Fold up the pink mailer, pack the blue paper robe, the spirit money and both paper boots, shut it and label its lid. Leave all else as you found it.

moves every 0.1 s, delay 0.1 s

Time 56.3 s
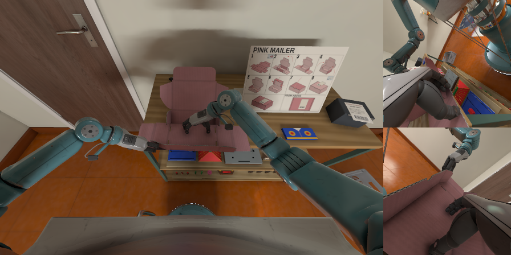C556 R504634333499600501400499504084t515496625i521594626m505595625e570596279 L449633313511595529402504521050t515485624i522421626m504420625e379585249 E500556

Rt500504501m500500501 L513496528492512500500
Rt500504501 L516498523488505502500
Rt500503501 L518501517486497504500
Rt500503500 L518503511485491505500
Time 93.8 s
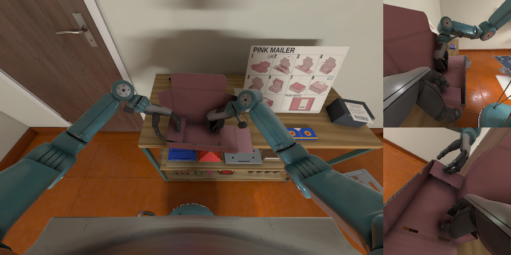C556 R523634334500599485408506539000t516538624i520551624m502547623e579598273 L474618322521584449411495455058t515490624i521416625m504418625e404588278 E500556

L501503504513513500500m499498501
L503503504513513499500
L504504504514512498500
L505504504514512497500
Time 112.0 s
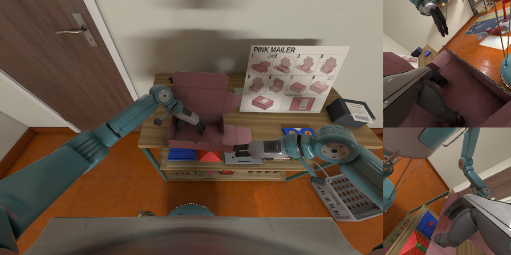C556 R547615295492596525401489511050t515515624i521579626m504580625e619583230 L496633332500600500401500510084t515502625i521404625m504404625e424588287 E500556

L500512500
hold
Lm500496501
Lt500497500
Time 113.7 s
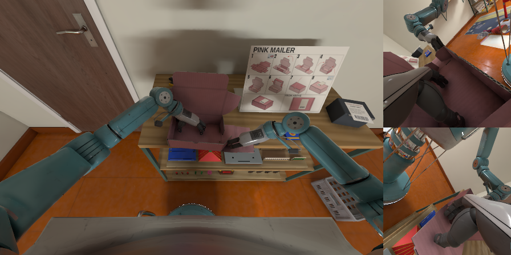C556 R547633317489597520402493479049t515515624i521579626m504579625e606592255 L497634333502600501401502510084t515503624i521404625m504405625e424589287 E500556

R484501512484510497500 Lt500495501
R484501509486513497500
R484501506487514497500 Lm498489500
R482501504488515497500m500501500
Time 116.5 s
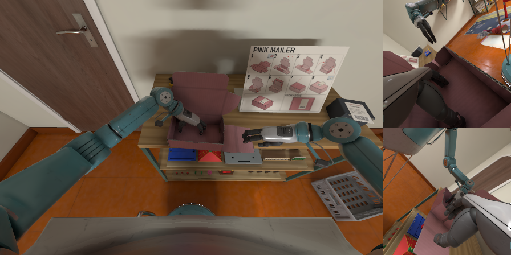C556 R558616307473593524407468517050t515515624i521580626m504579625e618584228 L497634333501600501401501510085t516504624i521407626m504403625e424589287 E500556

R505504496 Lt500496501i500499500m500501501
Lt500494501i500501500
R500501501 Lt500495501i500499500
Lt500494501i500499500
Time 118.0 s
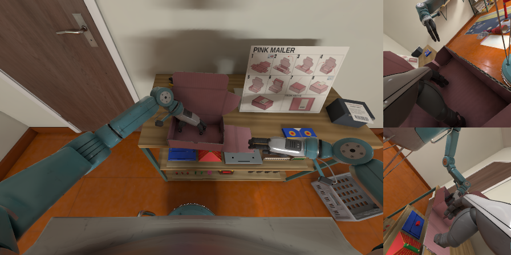C556 R562621302471587539410461520050t515515624i521580626m504579625e614586212 L497634333501600501401501510085t516504624i521407626m504403624e424589287 E500556

R501527482517509505500
R500529483517509505500 Lt500495501i500499500m500502501
R500529484516509504500
R500529488516508504500 Lt500496501
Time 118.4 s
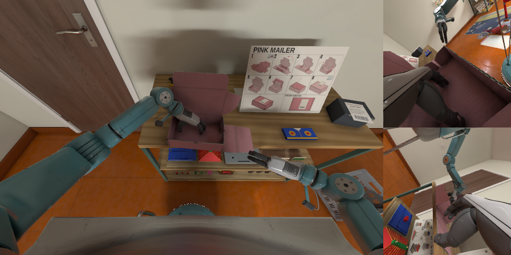C556 R562630295471575560415451521050t515515624i521580626m504579625e600592197 L497634333502600501401502510085t515504624i521407626m504403625e424589287 E500556

R500529493517506504500 Li500498500
R501530501518502503500 Lt500494501i500499500
R501530509518499502500 Li501500500
R501527517516498501500 Lt500493501i500501500m500503501
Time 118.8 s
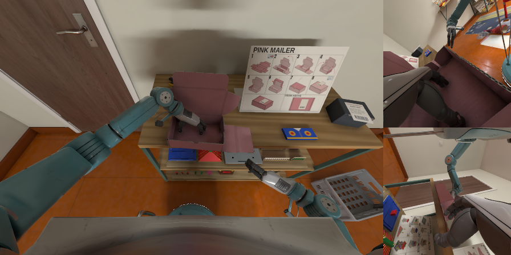C556 R562643295471552580420441510050t515515624i521580626m504579625e578603195 L497634333502600501401501510084t516504624i521407626m504403625e425589287 E500556

R502522523512499501500 Lt500492501
R502515519506499500500
R501507510 Lt500493501
R500502503500500499500
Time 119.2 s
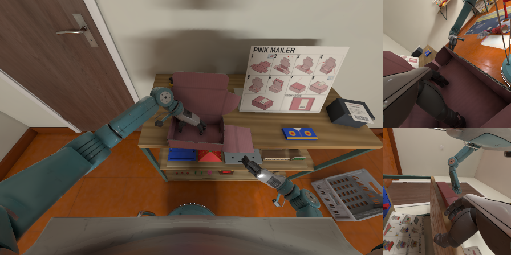C556 R563649302470542586421439501050t515515624i521580626m504579625e576608206 L497634333502600501401502510084t516504624i521407626m504403625e424589287 E500556

Lt500494501i500499500m500502501
hold
R501500502 Lt500495501
R502499510
R503496517
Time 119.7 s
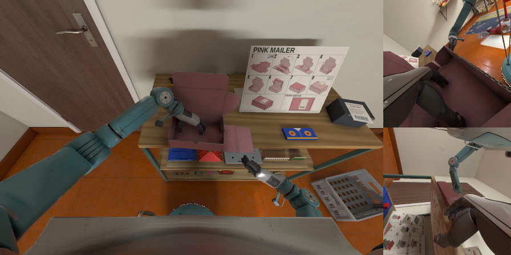C556 R563649302470542586420440502050t515515624i521580626m504579625e576609207 L497634333502600501401502510084t516504624i521407626m504403625e424589287 E500556

R502487514500499501500 Lt500494501
R500476507500498501500e509496497 Lt500493501i500501500
R496466505502495503500e511495496
R492461506503491506500e513497503
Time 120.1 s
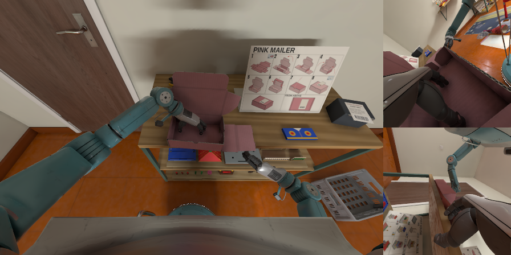C556 R563642307468541585421439499050t515515624i521580626m505579625e579608208 L497634333502600501401501510084t516504624i521407626m504403625e424589287 E500556

R489465508499488507500e517498511
R488472510495486507500m499501500e521497517 Li500500501
R488477511491485506500 Li500499500
R488480511488486505500 Lt500494501
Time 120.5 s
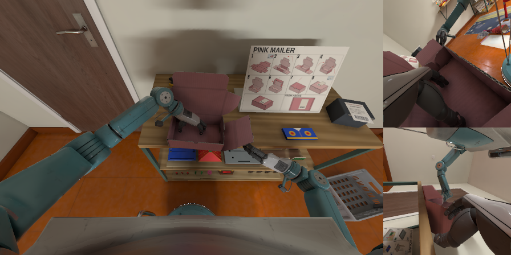C556 R559629309452539578427432489050t515515624i521580626m504579625e585607212 L497634333502600501401502510084t516504624i521407626m504403625e424589287 E500556

R489484511486487504500 Lt500491501i500502500m500503500
R490486512485489502500 Lt500489501i500503500m500504500
R490488512485489501500m500502500 Lt500490501i500502500
R489488513484489501500 Lt500491501m500503501
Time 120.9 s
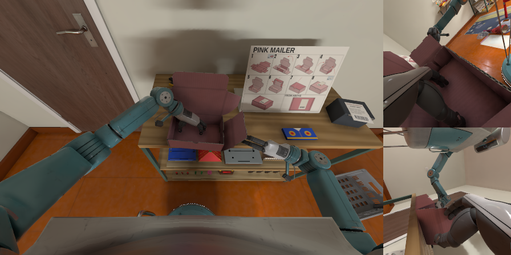C556 R553621313436549559433426489050t515515624i521580626m504579625e594605222 L497634333502600501401501510084t516504624i521407626m504403625e424589287 E500556

R489489514484490500500 Lt500493501i500501500m500502501
R488489516484490499500 Lt500494501i500499500
R488490517484490498500 Lt500495501
R486490519484490496500 Lt500496501m500501501
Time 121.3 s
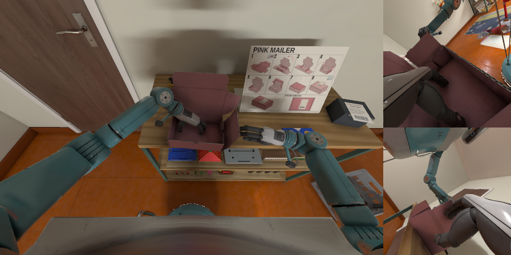C556 R548617318428560535435424496050t515515624i521580626m504580625e600601235 L497634333501600501401501510085t516504624i521407626m504403625e424589287 E500556

R484491518485491495500 Li500498500
R480493516487494494500
R475497512490497493500
R471501509493499492500m500499500 Li500499500
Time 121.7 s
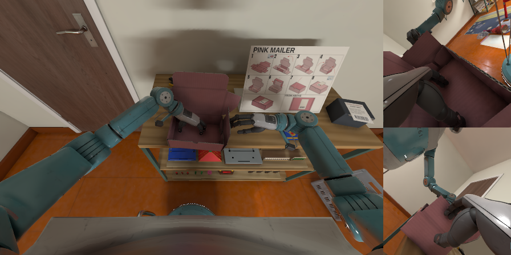C556 R541613324430570512430429504050t515515624i521579625m504580625e601598251 L497634333501600501401501510085t516504624i521407626m504403625e424589287 E500556

R473507506496500489500m500499500 Lt500494501m500502501
R476512504498500486500e499495512 Li501500500
R482516503498500484500e501493512 Li501500500
R488516502498500484500 Li500501500
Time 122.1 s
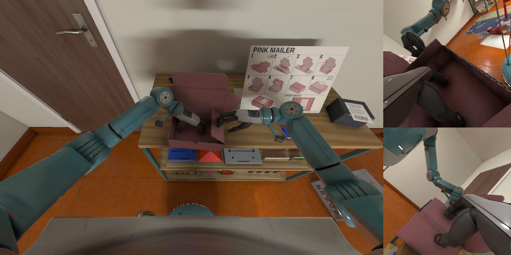C556 R530616326442581506419442508049t515514624i521578625m504579625e599596258 L497634333502600501401501510084t516504624i521407626m504403625e424589287 E500556

R494510502499500490500 Li499500500
R498504501500500496500
Rm500502501
hold
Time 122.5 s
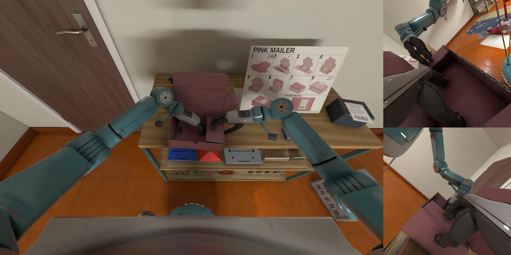C556 R528620326455589504411455508050t515514624i521580626m504579625e599594261 L497634333502600501401501510084t516504624i521407626m504403625e425589287 E500556

Ri500499500m500501501
R498504502499500495500t500505500i500495500m500495500 Li500499500
R496509502499501488500
R496511502499501484500t500505500i500495500m500494500
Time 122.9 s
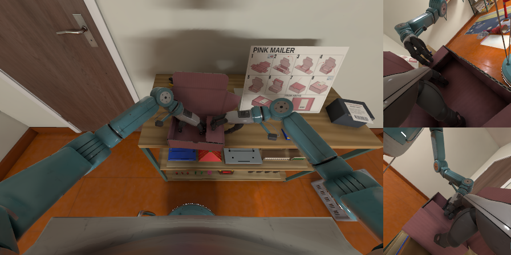C556 R528621326457590504410457509048t515515624i521578626m504579626e599594262 L497634333502600501401501510084t516504624i521407626m504403625e424589287 E500556

R498514501498501482500t499500500i500499500m500500501
R498512502498500484500t500506499i500496499m500499499 Lt500493500i500501500
R499511501498500486500
R500510501498500488500t501506499i500495499m500497499 Lt500493501
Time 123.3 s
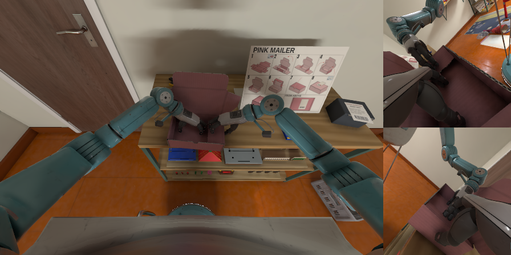C556 R527625326479598503403479510041t515519624i521574625m504576625e598591267 L497634333502600501401501510085t516504624i521406626m504403625e425589287 E500556

R501509501499500490500 Lt500494501i501500500
R501508501499500491500t500504500i500497500 Lt500495501i500499500
R502508501499500492500m500499500
R502507501499500493500t500503500i500497500m500499500 Lt500496501m500501501
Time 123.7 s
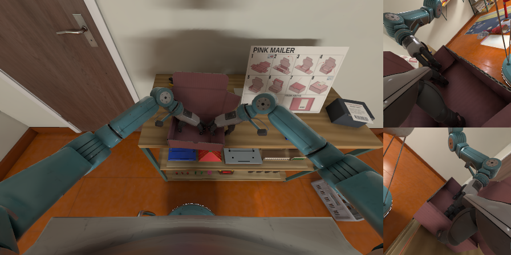C556 R528628326495600501401495510034t516523624i521570624m504573624e597590271 L497634333502600501401502510085t516505624i521406626m504403625e424589287 E500556

R502506501499500494500i500496500m500498500 Li500498500
R503504501500500498500t500503499m500498500 Lt500497501
R504502500500500505500
R504500500501500510500t500503500i500497500m500498501
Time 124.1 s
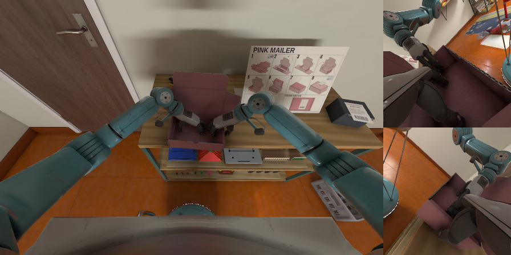C556 R529630326502600500401502510029t516526623i521568625m504571624e596589272 L497634333502600501401502510085t516505624i521405626m504403625e425589287 E500556

R504499501501500512500m500498500 Lt500494501i500501500m500502501
R505499501501500513500t500503500i500495499m500498500 Lt500492501i500502500
R505499501501500513500t500504499i500493498m500497499 Li500503500
R504499501501500510500t500505499i499492499m500496500
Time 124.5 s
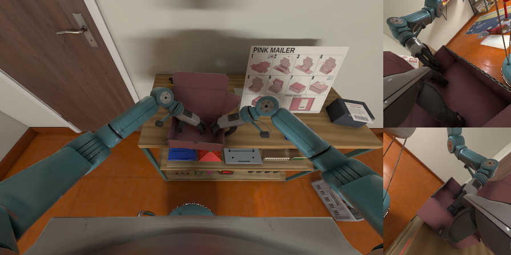C556 R530630326486599501402486510025t516529623i521569625m504570625e599591267 L497634333502600501401501510085t516505624i521405626m504403625e425589287 E500556

R503499501501500505500t500505499i499492499 Lt500493501i500501500
Rt500506499i499492499m500497500 Lt500494501
R501500501t500507499i500491498m500496499 Lt500495501i500499500m500501501
R500501501t501508498i500489497m500495498 L500501501500500500500
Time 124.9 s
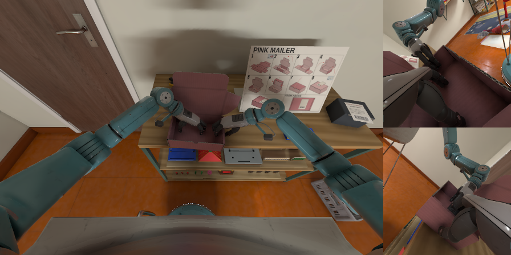C556 R530629326477597503403477510019t516533623i521566626m504567625e600592264 L497634333501600501401501510085t516505624i521406626m504403625e425589287 E500556

Rt501510497i500488496m500494498
Rt501511497i499488497
Rt501512496i499488496
Rt501514496i499487497m500494499 Lt499498500
R501501500500500501500t501515495i500487496 L499503500t499497500i500501500m500501500
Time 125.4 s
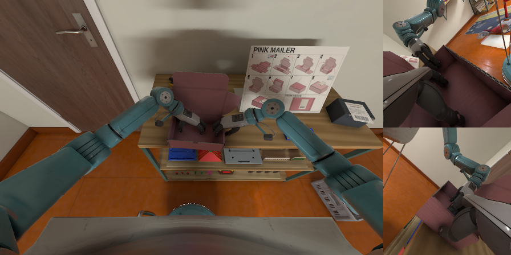C556 R530629326477597503403477510018t516533623i521565625m504566625e600592264 L497634333502600501401501510083t516502625i521405626m504404625e425589287 E500556

R502500500500500505500 L498508499499500501500
R503501501500500506500t502516494i500485495m501494497 L496513498498500502500
R501502501500500498500t502517494m501493497 L496514498t499498500i500499500
R499503501499500488500t502518494i499484495
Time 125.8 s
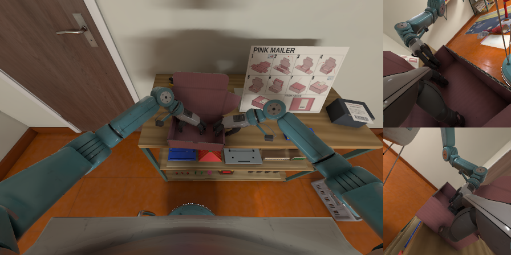C556 R531629326472596503404472510017t516533623i522565626m504566626e600593263 L497634333501600501400501510083t515502624i521406626m504403625e425589287 E500556

R498505500498500483500i498483494m500492497 Lt500499500
R498507500498500483500t502519493i498482494
R499509501498500485500t502521492
R500511501498500487500t502523491i500483494 Lm501501501
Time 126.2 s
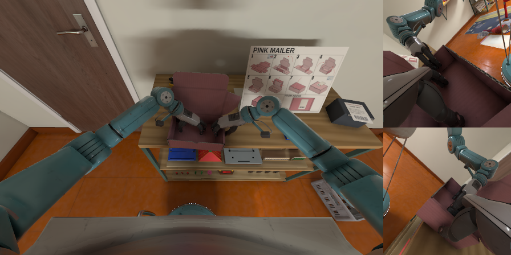C556 R530629326493600501401493510017t516532624i521564625m504564624e598590270 L497634333501600501400501510083t515502624i521406626m504403625e425589287 E500556

R502511501498500491500t502525490i500483494
Ri499482494m500492498
Rt503527489 Li500499500
Rt503528488i499482493 Lt500500501
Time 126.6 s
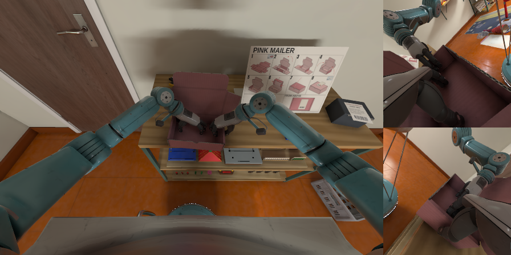C556 R530629327501600500401501510017t516531624i521562624m504564624e597589272 L497634334501600501400501510083t515502624i521406626m504403625e425589287 E500556

hold
R503511501499500496500t503530487i499481493m501491497
R501510501499500495500
Lt500496500i500502500m501502501
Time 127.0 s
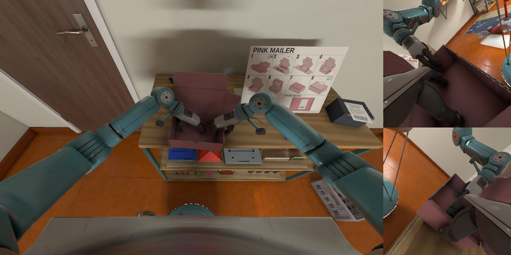C556 R529629327502600500401502510017t516531624i521562624m504563624e596589272 L497634334501600501400501510083t515502625i521405626m504403625e425589287 E500556

R501509500499500498500 Lt500493501i500504501m501503501
R502507500499500503500 Lt500492501
R503506501500501508500 Lt500494501i500503501
R504504501501501511500 Li500502500m501502501
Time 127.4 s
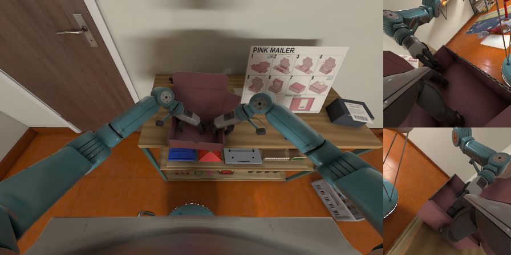C556 R529629326497600501401497510016t515531624i520562624m505563624e597590271 L497634333501600501400501510083t515502625i521406626m504403625e425589287 E500556

R504503501501500512500 L496514498t500493501i500503500m501503501
R504502501501500512500 Lt500491500i500504500
R504502501501500511500i500479492 Lt500492501
R503501501501500511500 Lt500493501
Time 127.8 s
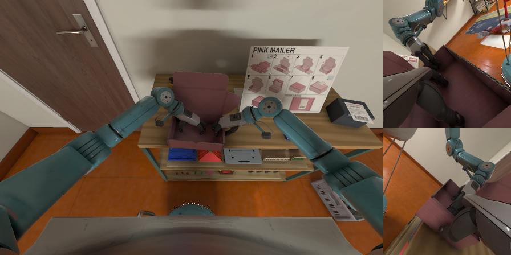C556 R530629326482598502402482510014t515534623i520562625m505563624e599591266 L497634333501600501400501510082t515502625i521406626m504403625e425589287 E500556

R502500501501500511500t503525489m500491496 Lt500495501i500501501m500502501
R500500501500500503500 Lt500496500
R497501501499500492500t503525489i499484493m500493498 Lt500497500i500499500
R495502501498499485500i499483493 Lt500496500i500500499
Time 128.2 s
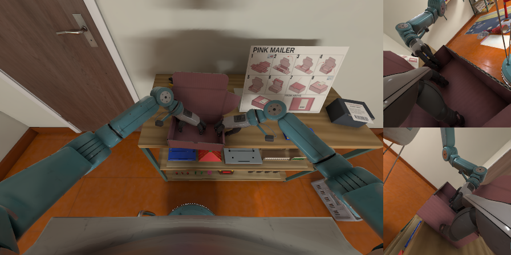C556 R531630326475597503404474510004t516538622i521556623m505558622e600593263 L497634333501600500400501510082t515502624i521407626m503403625e424589287 E500556

R495504501498500484500
R496506501498500485500 Lt500497501i501499500
R497508500498500486500t503526488m500496498 Lt500498501m501501501
R497509500499500489500
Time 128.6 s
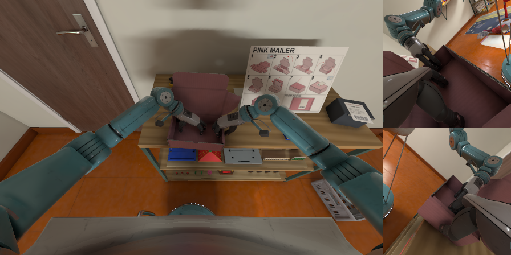C556 R531630327496600501401496511004t517537623i524555623m505556622e598590269 L497634333501600501400501510083t515502624i521406626m503403625e425589287 E500556

Lt500499500i500499500
hold
Lt500498500
hold
Rt502519492i497489495m500498499 L496512499t500499501
R500507500499499499500t500506498i499497499m500499500 L496503499
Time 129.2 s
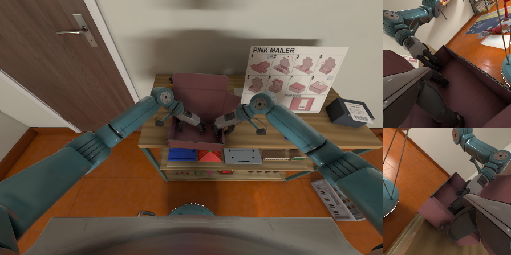C556 R530630327503600500401503511004t517536623i524554623m505556622e597589272 L497634333501600501400501510083t515502624i521406626m503403625e425589287 E500556

R501505499t500499500i500501500m500501500 L496494499
R501503499t500499500i501501500m500502500 L497484500t501498500i500501500
R501498499500499500500t500499500i501502500m500502500 L498474501t501493500i500504500m500503500
R501493499500499502500t500498500i501502500m500503500 L495469500500500500500t501488501i500507501m500504500
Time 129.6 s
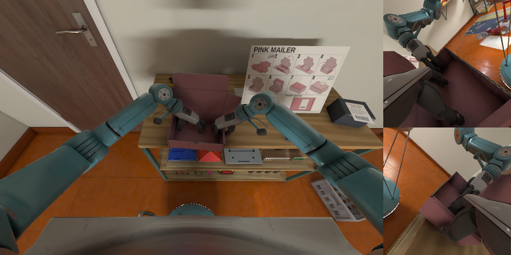C556 R531630326504600500401504510008t516534623i524557624m505558622e597589271 L496629332500600500401500510080t515500625i521406626m504404626e424588287 E500556

R501489500500500503500t500493500i500507500m500507501 L491467500t500504499i500497500m500499500
R500487500500500503500t499486501i499515501m500514502 L485470500i500495499
R500485500500500503500t499483501i498519501m500518502 L480476499
R501485500500500503500i498514501m500513502 L473484499
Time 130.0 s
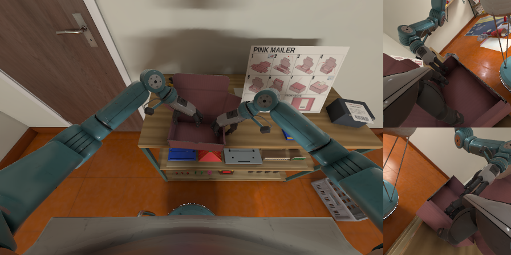C556 R531625326499600500400499510035t516522624i524572625m505572624e599587271 L490615332500600500400500510082t515501625i521405625m504404626e417583289 E500556

R501485500500500503500m500507501 L469491500
R501484500500500503500i499503501 L464497501499500498500
R502483500501500504500 L460500501499500496500
R505483500501500504500i499501500m500501500 L456504501499500495500
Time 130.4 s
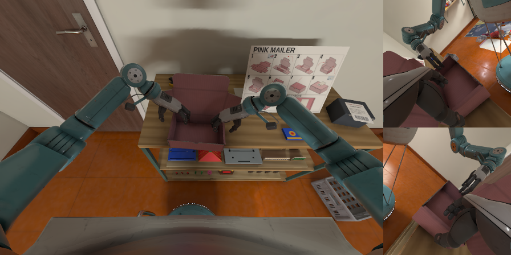C556 R531618326495600500401495510049t515515624i522579625m505578625e600586271 L477612333502600500400502510083t515502624i521404625m504404626e410582287 E500556

R510486500500500503500 L458507501499500495500
R518497500 L473510501499500496500
R522509500 L489513500
R516515500 L498515500
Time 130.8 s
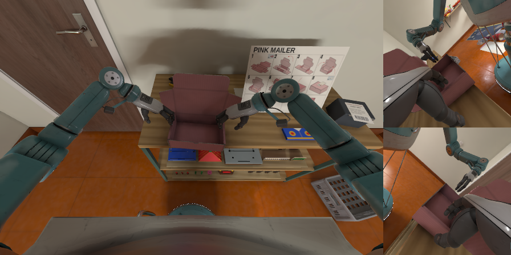C556 R538616326491600501401491510050t515515624i521580625m505579625e605584268 L463616333509600499401509510083t515502624i521404625m504404626e400583280 E500556

R506516500 L500516500
R500514500 L500515500
R501517500 L500518500
R501517500m499501502 L500518500
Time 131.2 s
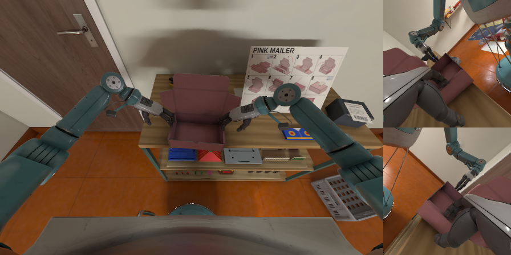C556 R539618327489599502401489510049t515515624i521579625m505579623e605585268 L463619334512599500401512510084t515502624i521404625m505403624e401584280 E500556

R502516500m499501503
Rm499501504 Lm499501503
Rm499502504
Ri500501501m499502505 Lm498501504
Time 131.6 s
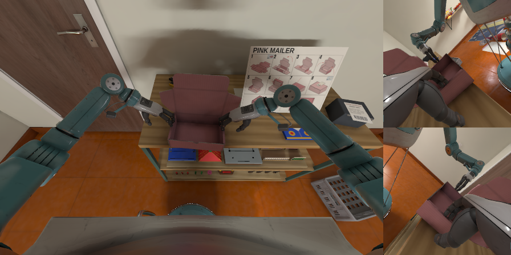C556 R539619327488599503401488509049t515515624i521579625m504578623e605586267 L463619334514599500401514510084t515502624i521404625m505403623e400585279 E500556

Li500500501
Rm499503505 Lm498501504
R502516501m499503505
Rm499504505 Lm499501504
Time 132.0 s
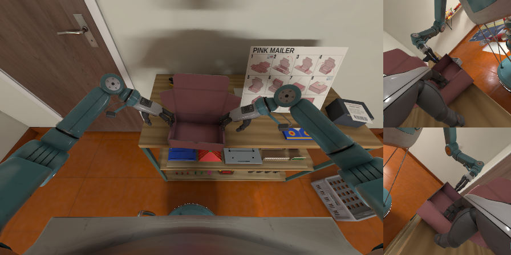C556 R539618327488599503401487509049t515515624i521579626m504578624e605586267 L463619334514599500401514510084t515502624i521404626m504403624e400585279 E500556

R502515501 L501515501
R502507501m499505505 L503507501
R501498501 L506498500i500500499m498501503
R495500502m499505503 L511499500
R488505502i500500499m499505501 L515505500
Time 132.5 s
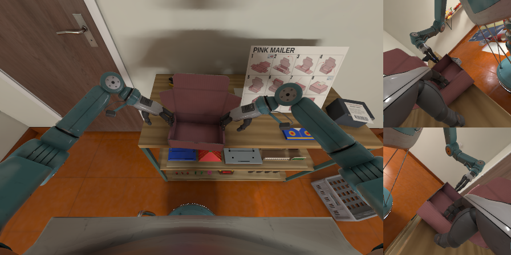C556 R539617326490599501401490509050t515515624i521580626m504580628e605585268 L464617333511599499401511510083t515502624i521404626m503405628e401584280 E500556

R490512501m500499498 L510512499m500499498
R497519500m501497497 L502519499m501499497
R504518499m501497497 L497518500
R507512499 L494511501
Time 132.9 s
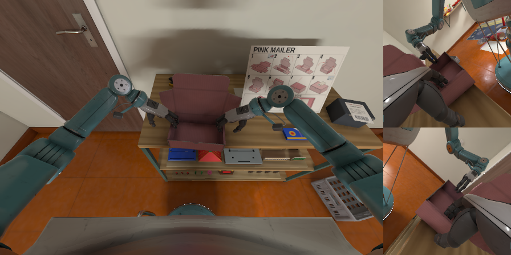C556 R536622326491600501401491510050t515515624i521579625m504581627e602586268 L467622333509600498401509510083t515502624i521404625m503404626e403586280 E500556

R510505504 L499506503
R513502510500499500500 L507503506500499500500
R518502516500498500500m500498500 L515502510500498500500
R521502519500497500500i500497501 L518501512500497500500i500502501m501501500
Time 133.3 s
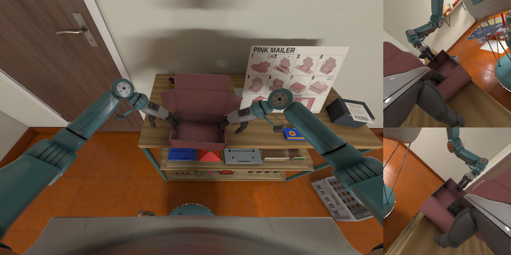C556 R540624329491600501401491508052t515515624i521581625m504581625e603586268 L469625335509600498401509509085t515502624i521402625m504403625e406586281 E500556

R523502521500497499500m500497500 L521501513500496501500i500503501
R524501522500497499500 L522501513500496501500
R523501521500497499500i500496500m500496500 L521501513501497500500i500504501m500502500
R521501519500497500500m500496499 L519501512501497500500
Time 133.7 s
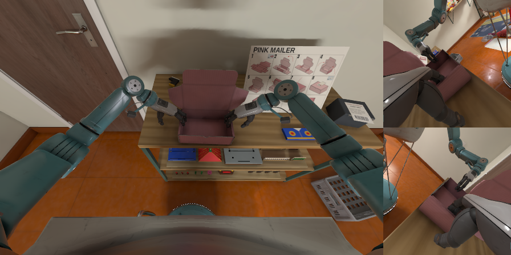C556 R550625337491600500401491504052t515515624i521581626m504581626e601583274 L478625340509600499400509504085t515502624i521402625m504403625e414586285 E500556

R518501516500498499500i500496499m500496499 L515501510i499504501
R513501512500499499500i500495499m500495499 L511501508500498500500i499505501
R505500507500499499500 L509500504
R497499503 L508499502
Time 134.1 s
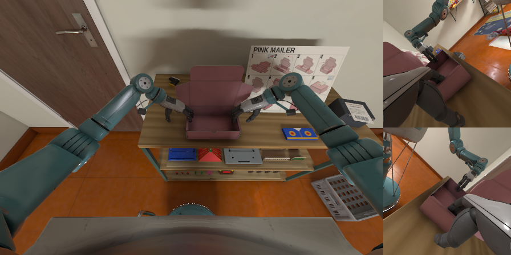C556 R555625343491600500400491501050t515515624i521580625m504580625e599581278 L484625343509600499400509501085t515502624i521402625m504403625e418585288 E500556

Li500505501
R497499500i500499500m500499500 L502500500m500499500
Ri500502500m500502500 Li500498500
Ri500503500 Li500497499
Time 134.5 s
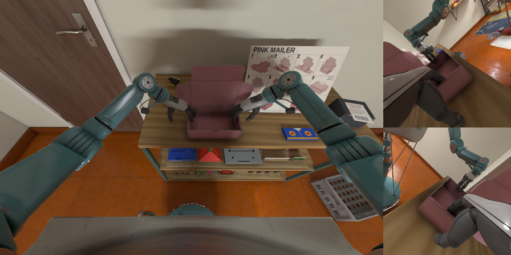C556 R555624343491600500400491501047t515515624i521576625m504576625e598580279 L486625344509600499400509501082t515502624i521407626m504404625e420585288 E500556

Rm500502500 Li500497499
hold
hold
R499500499
hold
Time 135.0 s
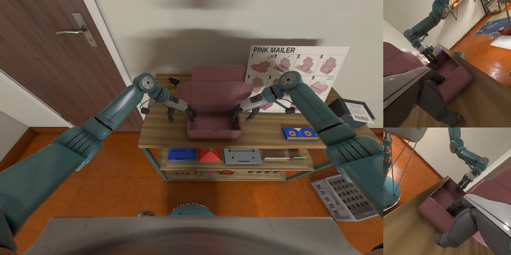C556 R554624343491600500400491501049t515515624i521579625m504579625e598580279 L486625344509600500400509501084t515502624i521404625m504404625e420585288 E500556

hold
hold
R502482496500500502500t500495500i500505500m500505500 L499483496500500498500t500495500i500505500m500505500
R505464492500500504500t500489500i500511500m500511500 L498465492500499496500e485493500
